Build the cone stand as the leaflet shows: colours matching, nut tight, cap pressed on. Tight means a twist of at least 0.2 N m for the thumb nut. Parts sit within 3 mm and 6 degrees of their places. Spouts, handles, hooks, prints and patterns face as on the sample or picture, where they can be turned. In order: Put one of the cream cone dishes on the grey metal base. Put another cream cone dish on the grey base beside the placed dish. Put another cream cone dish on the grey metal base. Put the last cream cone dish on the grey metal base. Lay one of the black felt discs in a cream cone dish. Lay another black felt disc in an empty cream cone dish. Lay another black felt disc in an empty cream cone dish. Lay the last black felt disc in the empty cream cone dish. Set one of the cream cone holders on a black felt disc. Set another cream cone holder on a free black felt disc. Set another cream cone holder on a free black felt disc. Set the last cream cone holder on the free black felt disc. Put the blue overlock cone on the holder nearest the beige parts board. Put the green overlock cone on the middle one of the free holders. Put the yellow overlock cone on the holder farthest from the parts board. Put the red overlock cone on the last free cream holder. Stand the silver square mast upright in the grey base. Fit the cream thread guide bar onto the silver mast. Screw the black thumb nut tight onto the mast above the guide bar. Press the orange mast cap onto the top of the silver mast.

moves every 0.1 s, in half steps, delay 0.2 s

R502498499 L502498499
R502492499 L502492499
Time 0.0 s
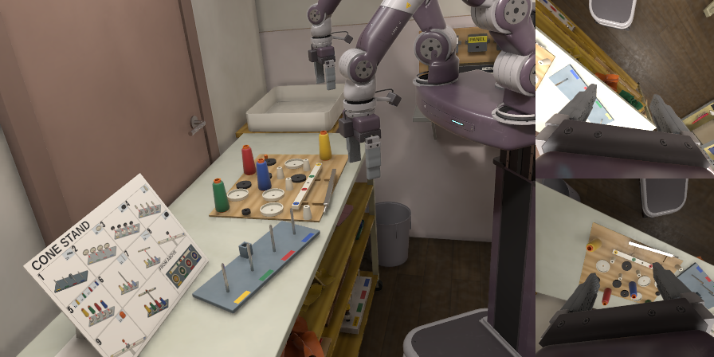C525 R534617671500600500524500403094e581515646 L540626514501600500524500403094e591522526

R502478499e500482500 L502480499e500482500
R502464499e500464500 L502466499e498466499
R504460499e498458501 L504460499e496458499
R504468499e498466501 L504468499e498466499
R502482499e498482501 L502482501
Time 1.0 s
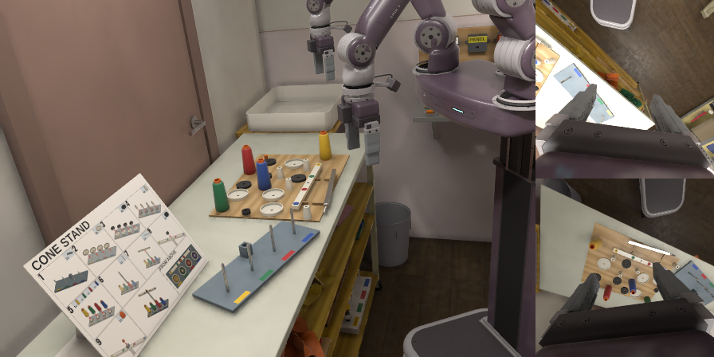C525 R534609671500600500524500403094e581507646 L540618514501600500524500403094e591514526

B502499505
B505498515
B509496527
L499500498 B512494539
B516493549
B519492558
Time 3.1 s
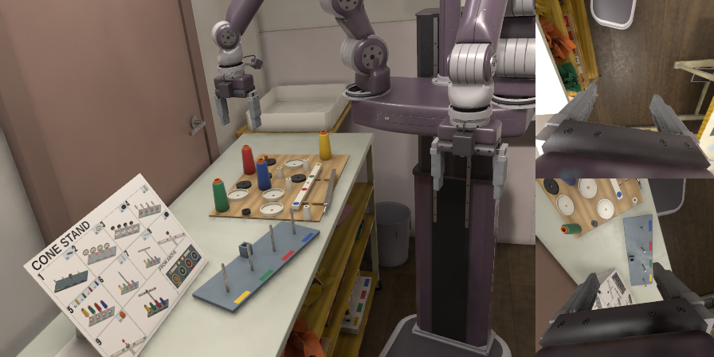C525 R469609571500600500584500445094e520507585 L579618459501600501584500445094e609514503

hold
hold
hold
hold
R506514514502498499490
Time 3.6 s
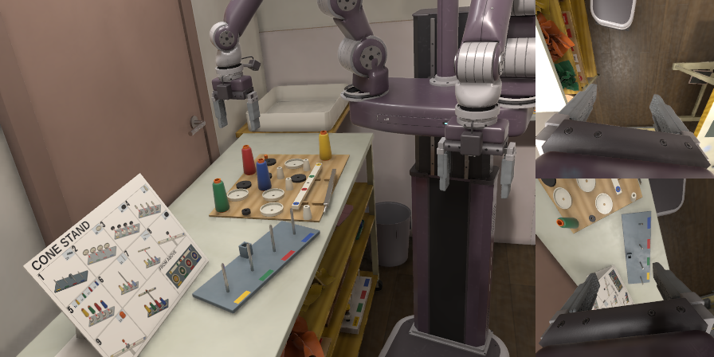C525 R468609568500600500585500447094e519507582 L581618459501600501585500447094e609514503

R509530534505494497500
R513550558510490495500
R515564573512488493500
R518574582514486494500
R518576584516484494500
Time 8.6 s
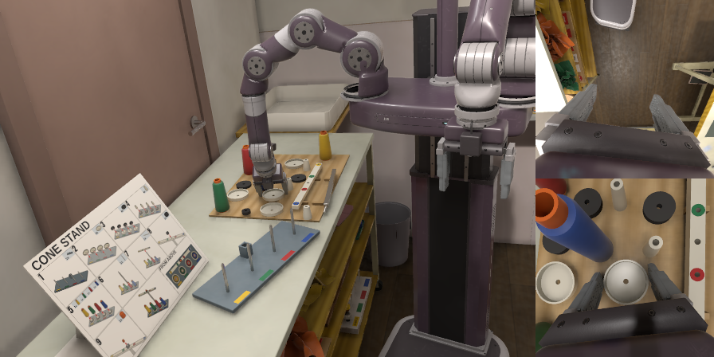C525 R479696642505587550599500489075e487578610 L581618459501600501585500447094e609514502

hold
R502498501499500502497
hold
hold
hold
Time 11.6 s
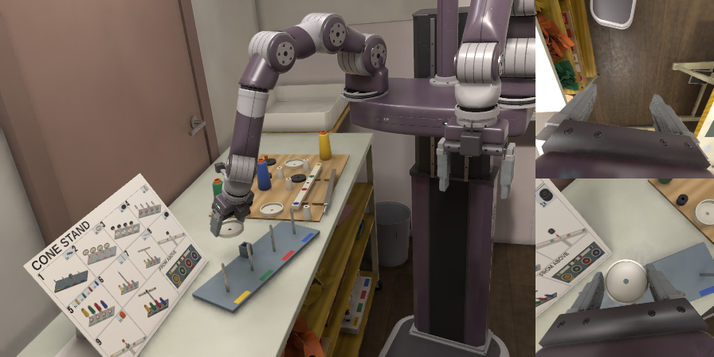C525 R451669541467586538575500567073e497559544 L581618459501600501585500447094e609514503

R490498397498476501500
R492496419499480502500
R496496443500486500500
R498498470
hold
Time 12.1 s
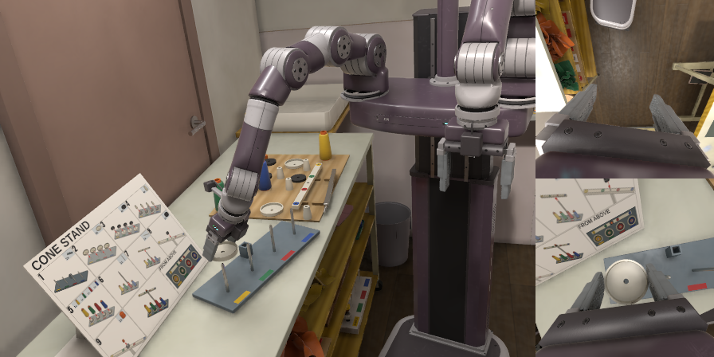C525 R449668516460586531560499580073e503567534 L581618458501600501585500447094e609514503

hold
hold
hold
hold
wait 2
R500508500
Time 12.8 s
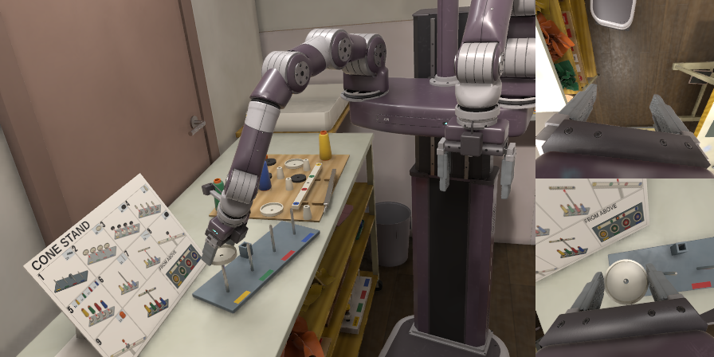C525 R448668513460587530559499581073e503568533 L581618459501600501585500447094e609514503

R497518497
R499522498
R500520500
R502522501
R502528501
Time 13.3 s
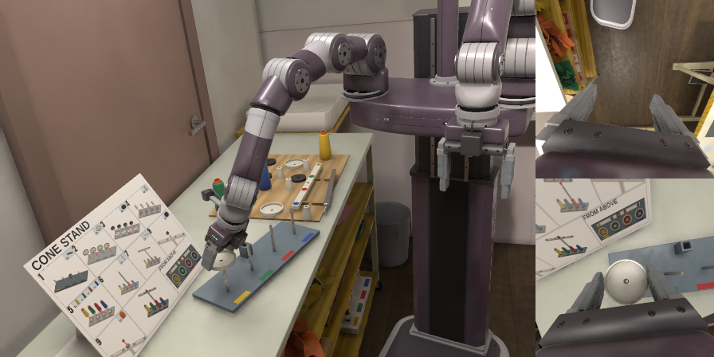C525 R448672512460587530559499581073e503572532 L581618459501600501585500447094e609514503

R501544502
R501558502
R502564501
R502562501
R502548501498498501500
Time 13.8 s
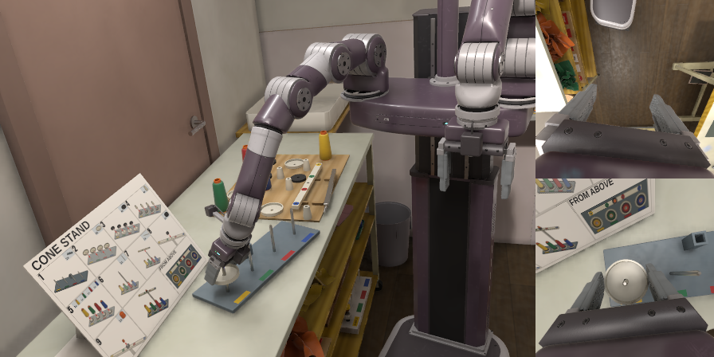C525 R448684512460587530559499581073e503583532 L581618458501600501585500447094e609514503

R501534502498498501511
R501516502
hold
R502498501
hold
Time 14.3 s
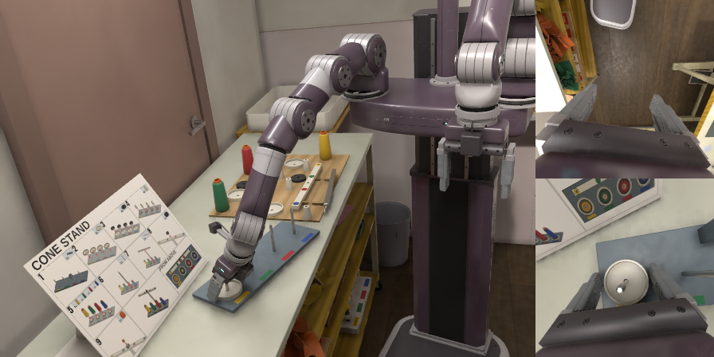C525 R448694512459587529558500581084e504596534 L581618459501600501585500447094e609514503

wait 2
R501476502
R501450502
R502422501
R503402503
R508392517
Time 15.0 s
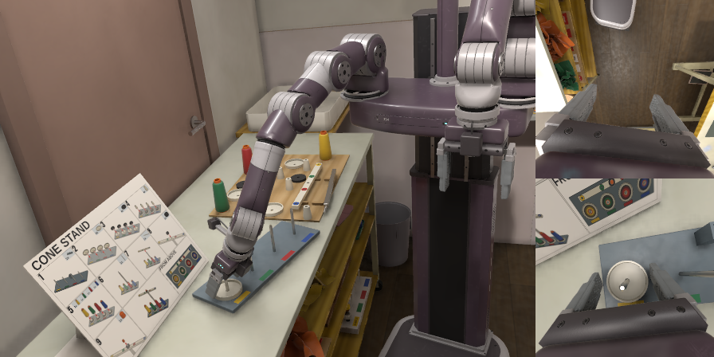C525 R447689512459587529558500581084e503590533 L581618459501600501585500447094e609514503

R512398539
R520428570
R527460595
R531486609e490442537 Le499504498
R532500613
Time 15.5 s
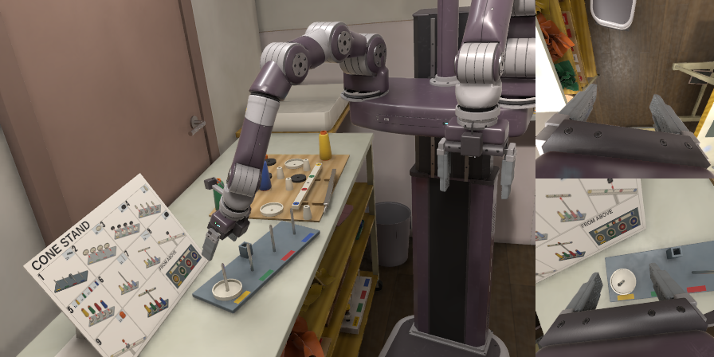C525 R450666520459587528558501581084e503562536 L581618458501600501585500447094e609514503

R532506613
R534508614
R535508612
R535508612
R535506612
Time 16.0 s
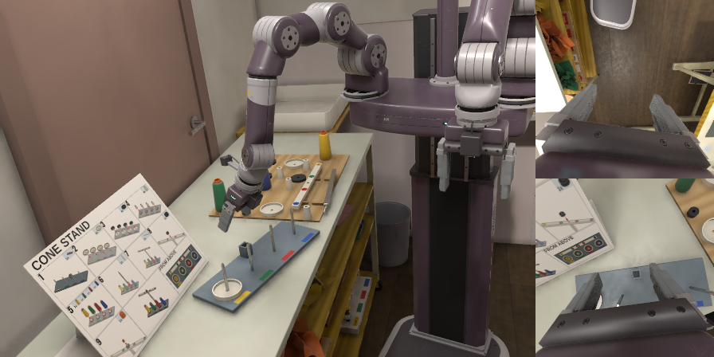C525 R457666549459587529558501581084e500551548 L581618459501600501585500447094e609514503

R533506611
R533508611
R533508611
R533506609
R531508609
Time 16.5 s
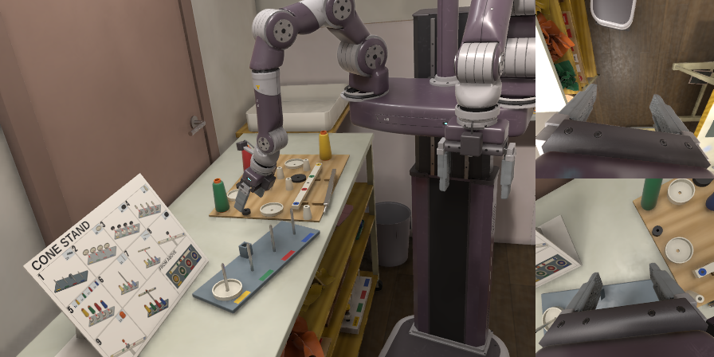C525 R465668578459587529558501581084e500550567 L581618459501600501585500447094e609514503

R531514609
R531522602e493522590
R524544584
R518566561
R510566536
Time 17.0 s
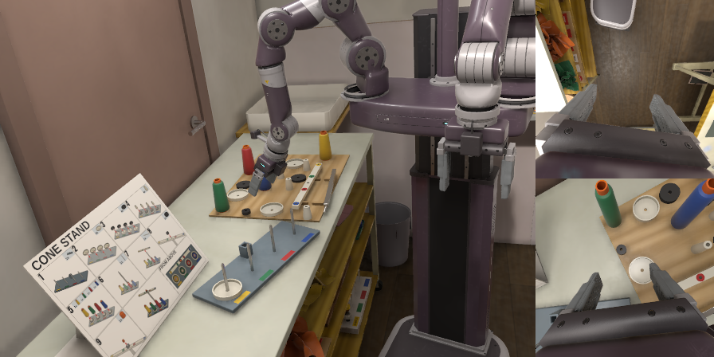C525 R473672607459587529558501581084e500553590 L581618459501600501585500447094e609514502

R504550514
R501524502500500500500
R502506501
hold
R502498501
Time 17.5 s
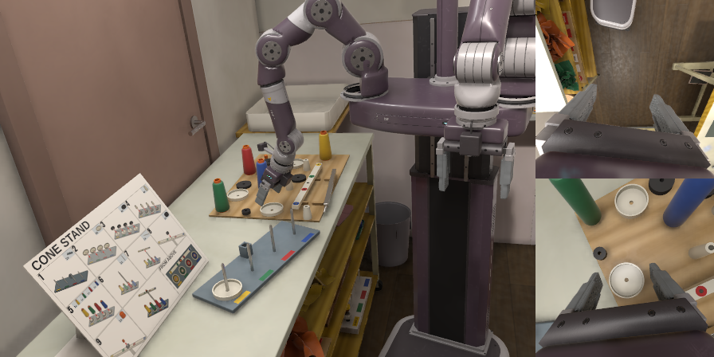C525 R475686615459587529558500581084e497567599 L581618459501600501585500447094e609514502

hold
hold
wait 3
R502512501
R501526498
R501532498
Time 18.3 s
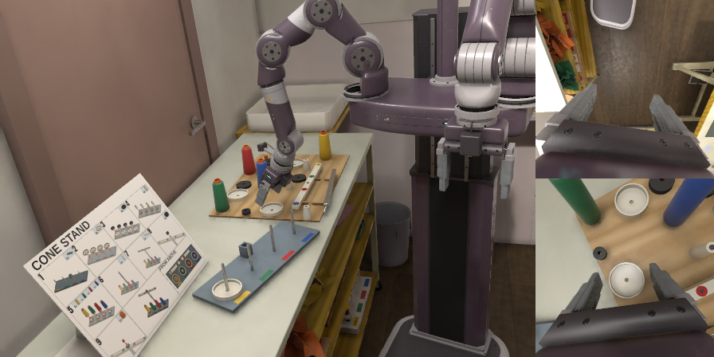C525 R475686615459587529558500581084e497567599 L581618459501600501585500447094e609514502

R501530498
R502526501
R502520501
R502512501
hold
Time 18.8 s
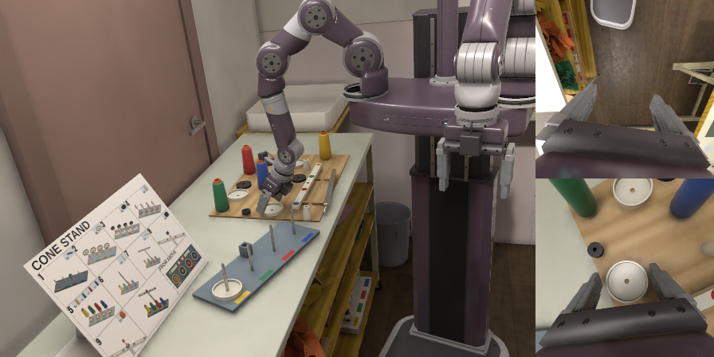C525 R475694615459587529558500581084e496575599 L581618459501600501585500447094e609514502

hold
R504496501500500500497
hold
R504498501500500500497
hold
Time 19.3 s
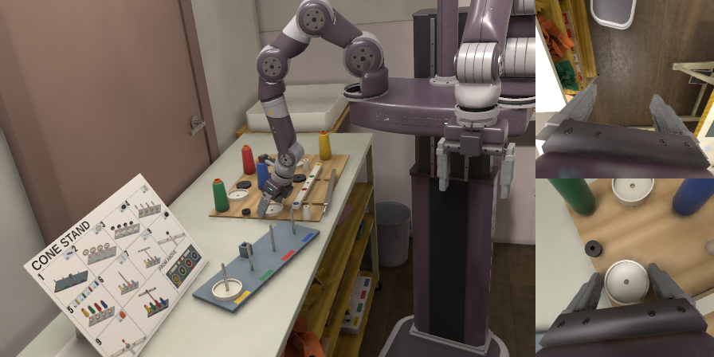C525 R475696615459587529558500581081e496577599 L581618459501600501585500447094e609514502

R502498501500500500497
hold
R502498501500500500497
hold
hold
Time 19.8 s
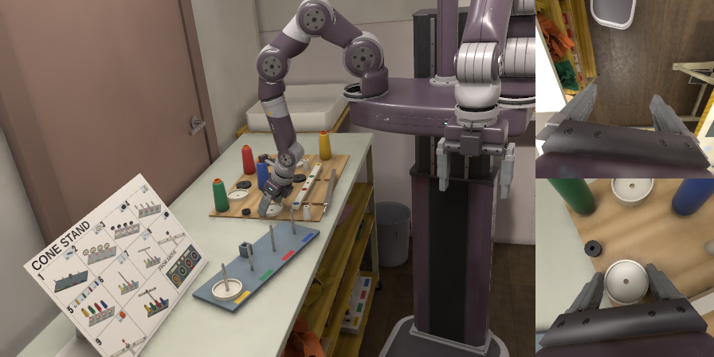C525 R475696615460587529558500581075e496577599 L581618459501600501585500447094e609514502

hold
R502478501
R502454499
R501426496
R500408492500502500500
R497406468500506500500
R492420441502508501500
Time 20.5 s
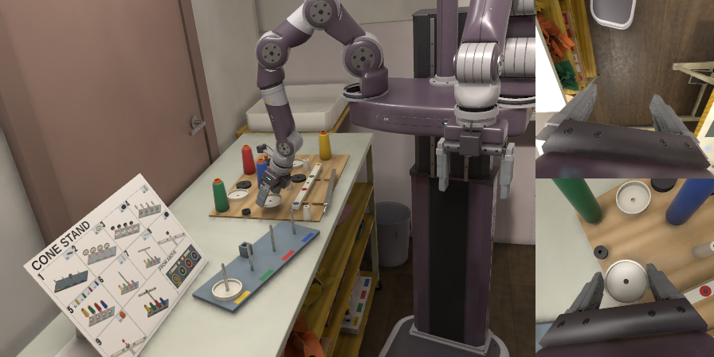C525 R475685614460587529558500581075e497568598 L581618459501600501585500447094e609514502

R489448416502510501500
R485476400500512500500
R483492393500514500500
R483496391500514500500
R486496390500514500500
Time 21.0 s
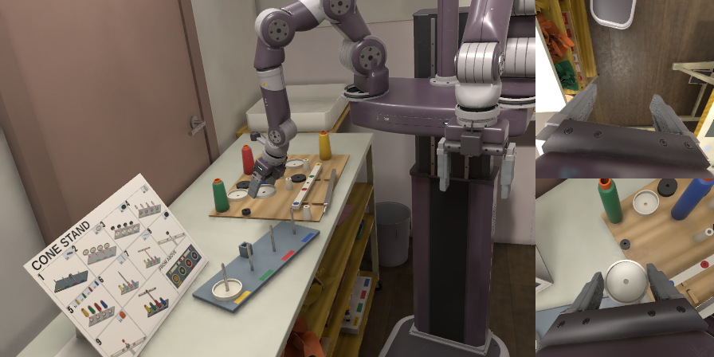C525 R472670595462586533565500576075e499552580 L581618459501600501585500447094e609514502

R486496390498512499500
R486496390498512499500
R486496390498514501500
R484496389499514502500
R483496391500512500500
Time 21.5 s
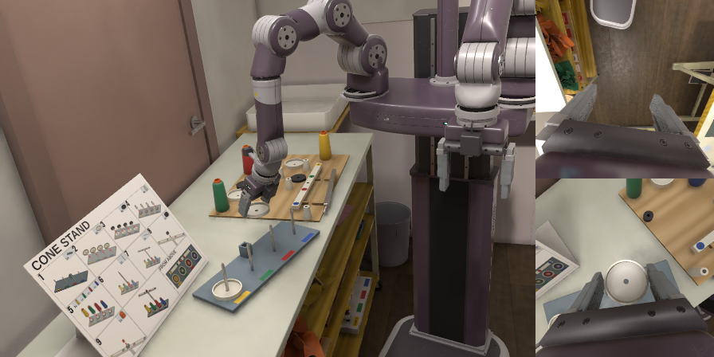C525 R468670565467586538574499567075e500552555 L581618459501600501585500447094e609514503

R484496396498512499500
R486496402498512499500
R492496425498508499500
R496498449498506501500
R498498477
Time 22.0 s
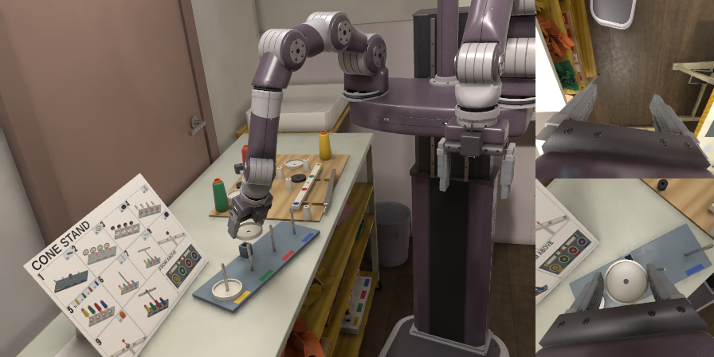C525 R464669538471586542582499558075e503557539 L581618458501600501585500447094e609514503

R500498494
hold
hold
hold
hold
hold
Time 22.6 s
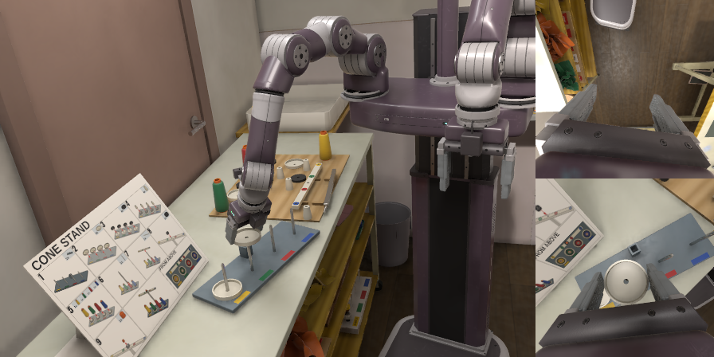C525 R463669533472587541583500556075e504560536 L581618459501600501585500447094e609514503

R499498502
R499498504
hold
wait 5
R504508501
R506516502
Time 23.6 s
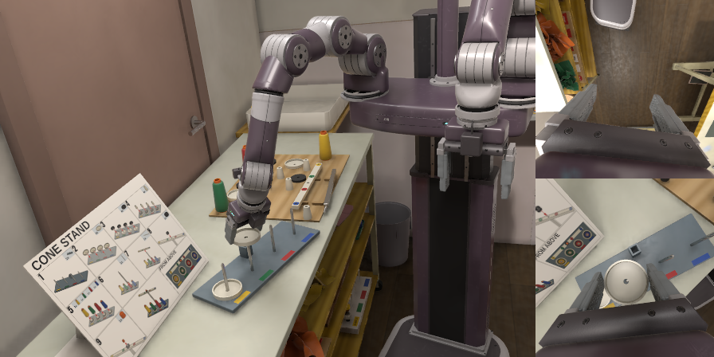C525 R463669533472587541583500556075e504560536 L581618459501600501585500447094e609514503

R503520503
R501520502
R501524502
R501532502
R502544501
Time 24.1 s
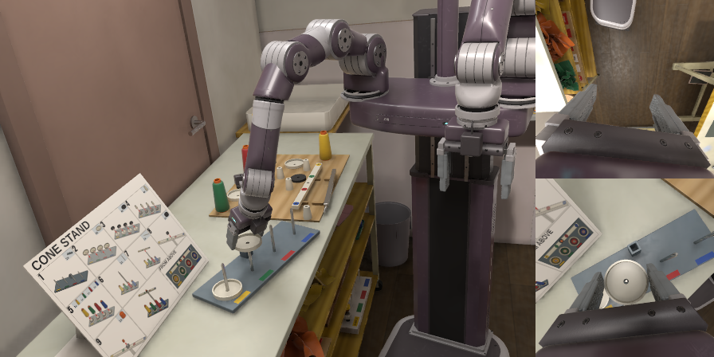C525 R463674533472587541583500556075e503564535 L581618459501600501585500447094e609514503

R502556501
R502560501
R501558502
R501546502
R504530501500500500509
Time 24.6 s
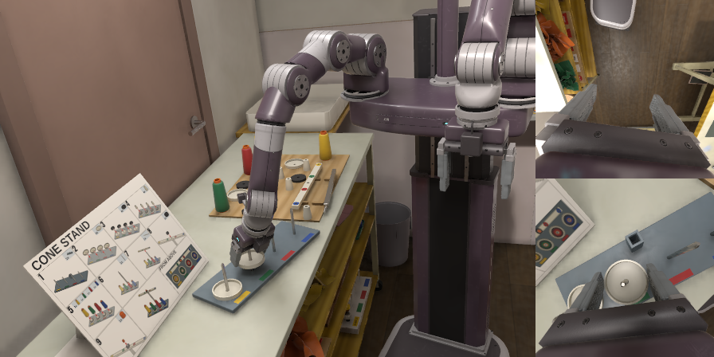C525 R463688533472586542583500556075e502576534 L581618459501600501585500447094e609514503

R502514501
hold
hold
hold
hold
R502476501
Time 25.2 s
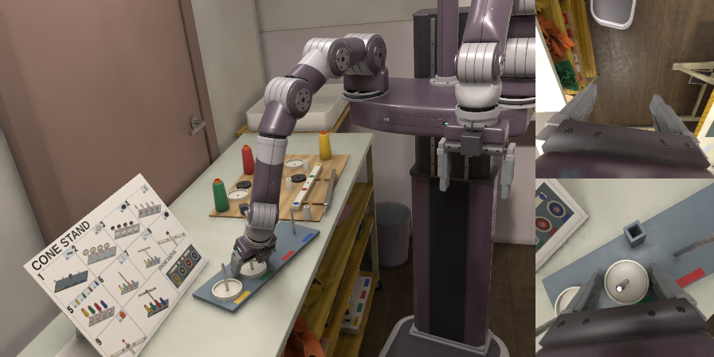C525 R463694533472586542583500556084e502584534 L581618459501600501585500447094e609514503

R501452502
R501424504
R500406515
R496408543
R492422573
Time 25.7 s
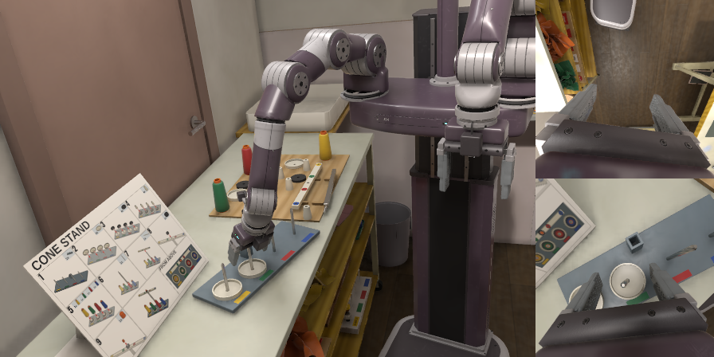C525 R463682534472586541583500556084e502575535 L581618458501600501585500447094e609514503

R489450597
R487474611
R486488615
R486490615
R486490615500500500500
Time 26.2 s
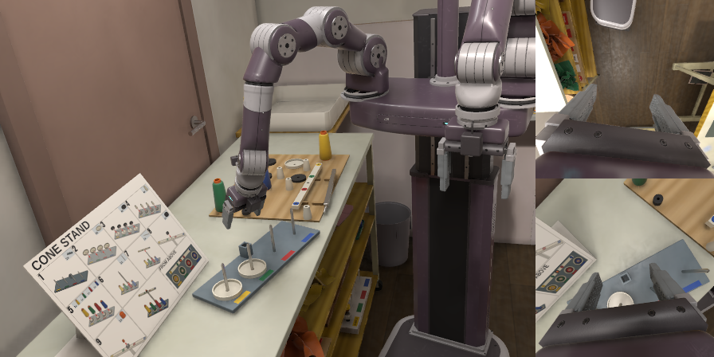C525 R460668556472587541583500556084e498555546 L581618459501600501585500447094e609514503

R486488615
R486488615
R486488615
R486490615
R486490615
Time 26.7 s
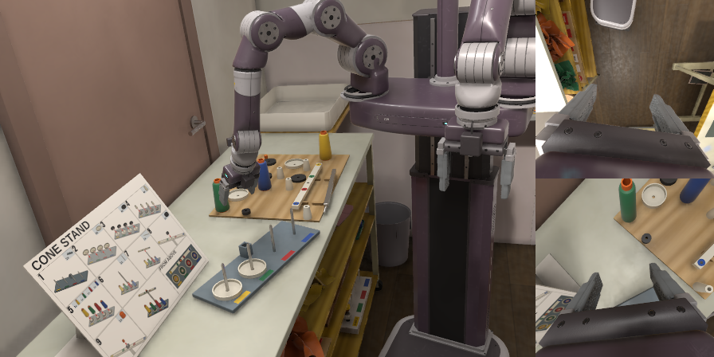C525 R455666585472587541583500556084e492550567 L581618459501600501585500447094e609514503

R486490615
R486488615
R484488614
R486488615
R486492615
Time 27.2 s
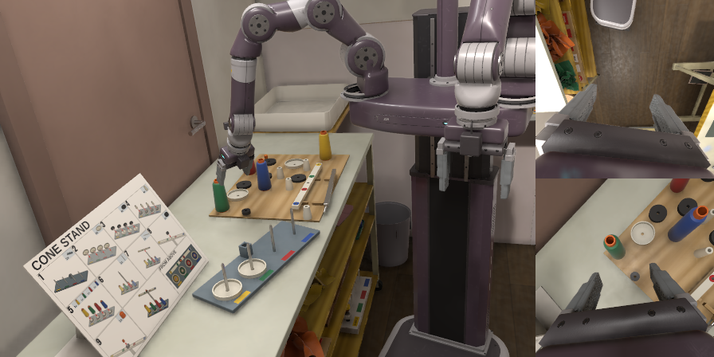C525 R451664616472587541583500556084e490548590 L581618459501600501585500447094e609514503

R485498612
R485524602
R490554587
R494580557e482580543
R499590527
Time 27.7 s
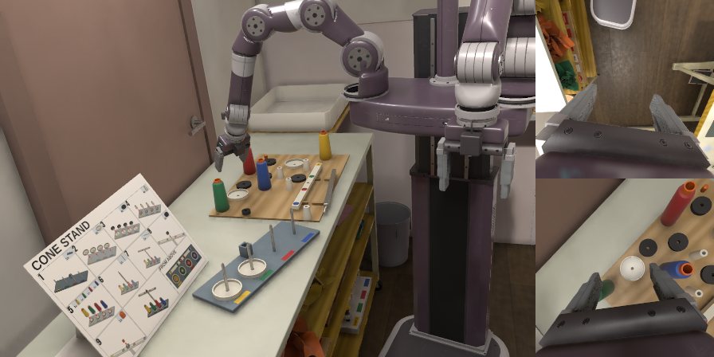C525 R447667644472587541583500556084e490551610 L581618459501600501585500447094e609514502

R500578508
R502554501
R502526499
hold
hold
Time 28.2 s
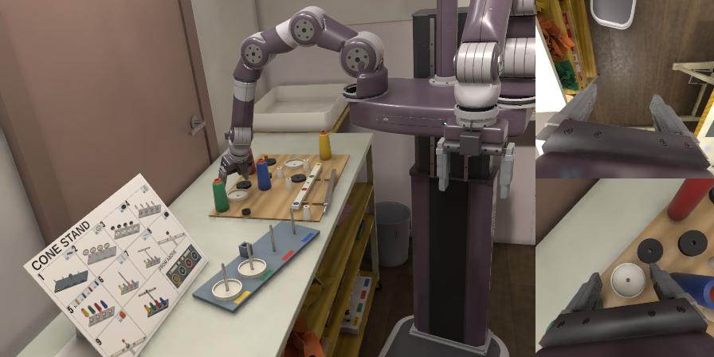C525 R446686649472587542583500556084e487570617 L581618459501600501585500447094e609514502

R501498502
hold
hold
hold
hold
hold
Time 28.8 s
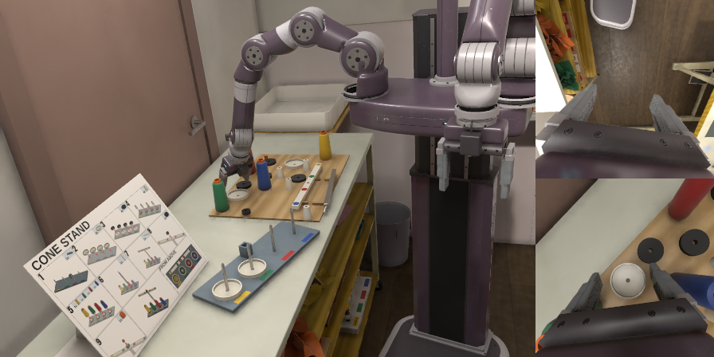C525 R446686649472586542583500556084e487572617 L581618459501600501585500447094e609514502

hold
hold
R502498499
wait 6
R504512501
R504526501
R506532502
R504528501
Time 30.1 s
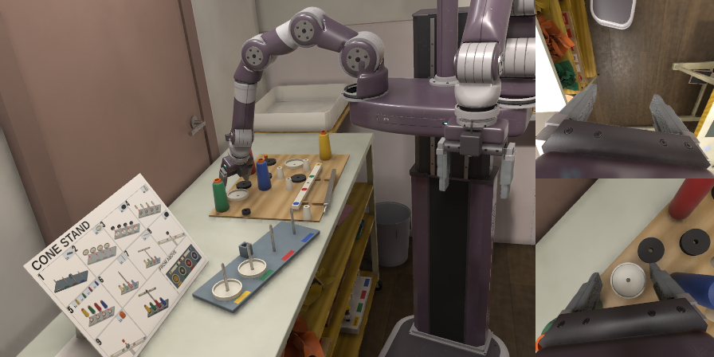C525 R446687649472586542583500556084e487573617 L581618459501600501585500447094e609514502

R504526499
R502520499
R502510501
hold
hold
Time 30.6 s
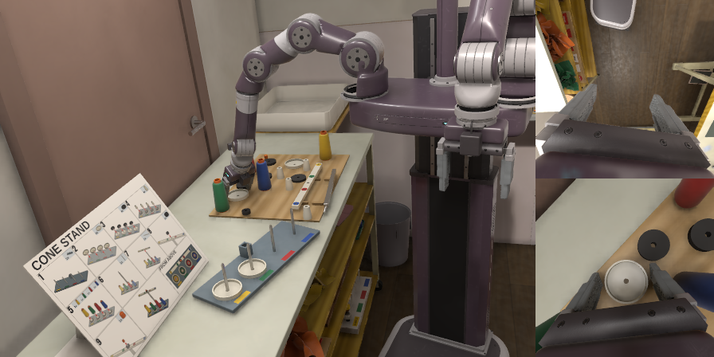C525 R446695649472586542583500556084e487580617 L581618459501600501585500447094e609514502

R502498501500500500497
hold
R502498501500500500497
hold
R504498499500500500497
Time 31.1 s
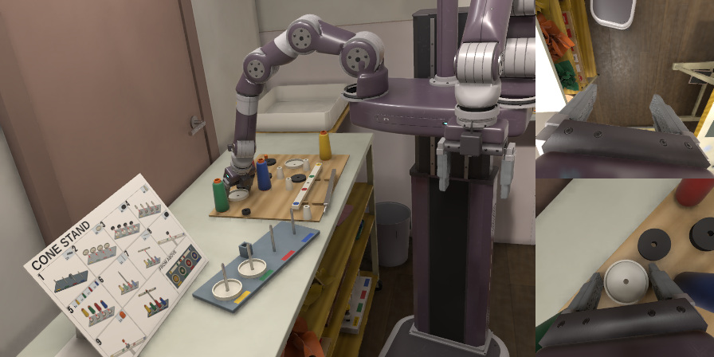C525 R446696649472586542583500556081e487581617 L581618459501600501585500447094e609514502

hold
R502498501500500500497
hold
R502496501499500502497
hold
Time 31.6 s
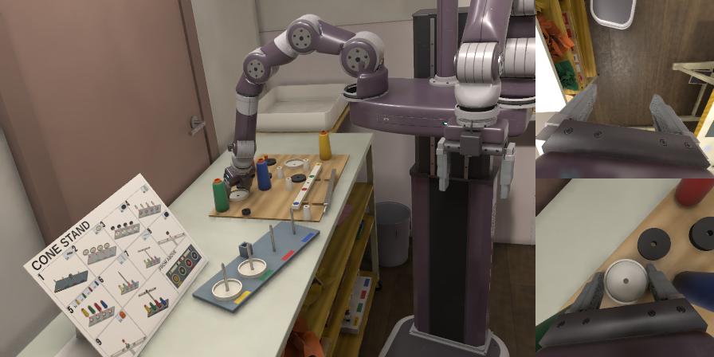C525 R446696649472586542583499556073e486581617 L581618459501600501585500447094e609514502

hold
R502498501
hold
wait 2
R502476501
R504452499
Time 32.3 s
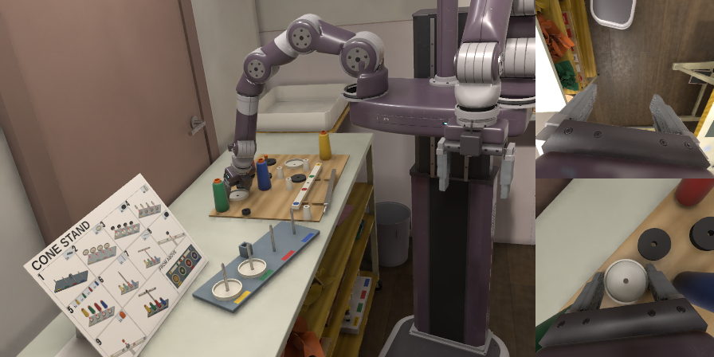C525 R446696649472586542583500556073e487581617 L581618459501600501585500447094e609514502

R513428485
R524418467
R540432439
R553458417
R560472407
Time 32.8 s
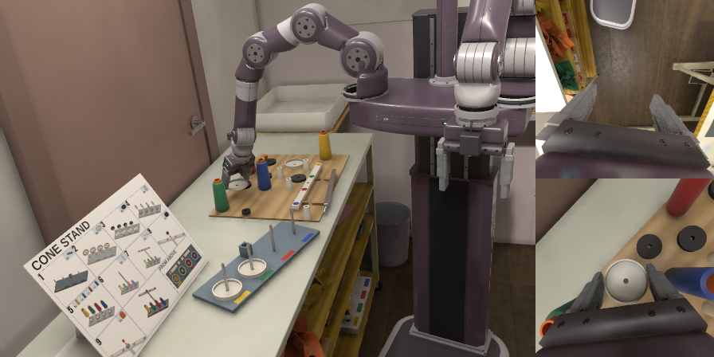C525 R448682646471586542583501556073e488568614 L581618459501600501585500447094e609514502

R562476405
R563478404
R563478404
R562476405
R562476405499500498497
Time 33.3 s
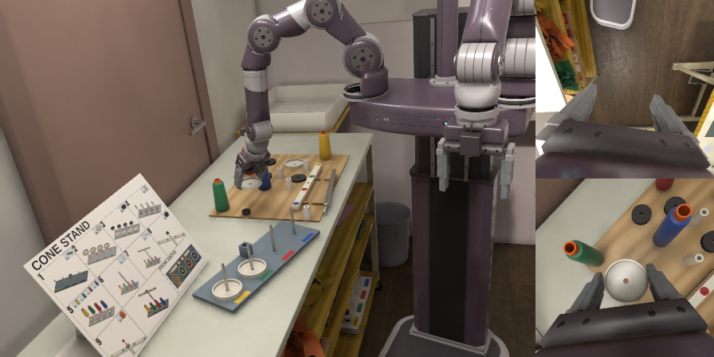C525 R463674622471586542583501556073e493556597 L581618459501600501585500447094e609514503

R562476405
R562478405
R560478405e532478403 Le500500500
R560478405
R559484409
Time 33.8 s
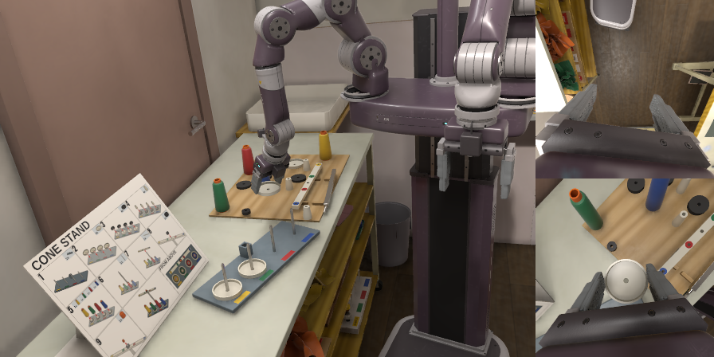C525 R478668596471586541583500556073e501549574 L581618459501600501585500447094e609514503

R555492416500500500500
R539512443
R521528471
R509522490
R502508499
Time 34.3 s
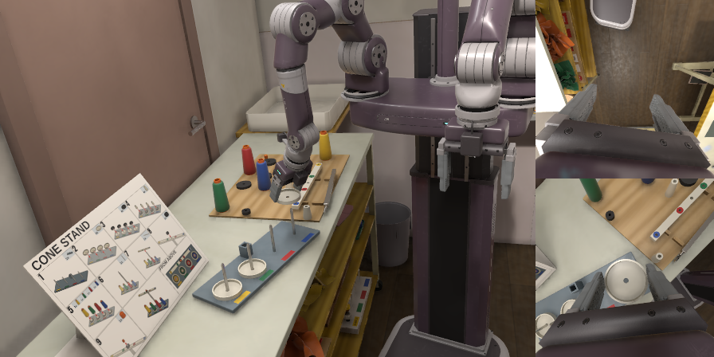C525 R492666574471586542583500556073e511547552 L581618458501600501585500447094e609514503

hold
hold
hold
hold
hold
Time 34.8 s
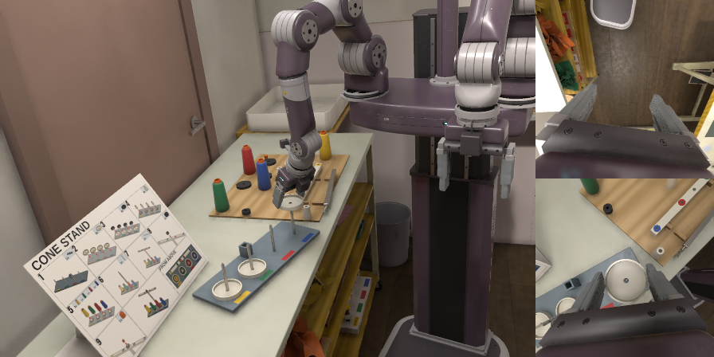C525 R493669573472586541583500556073e511550551 L581618459501600501585500447094e609514503

hold
R500508500
R498518499
R498522499
R502520501
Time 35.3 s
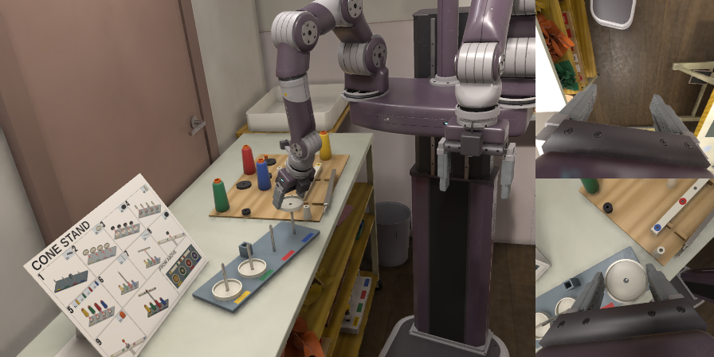C525 R493670573472586541583500556073e511551550 L581618459501600501585500447094e609514503

R502524501
R500530500
R500544500
R500556500
R500562500
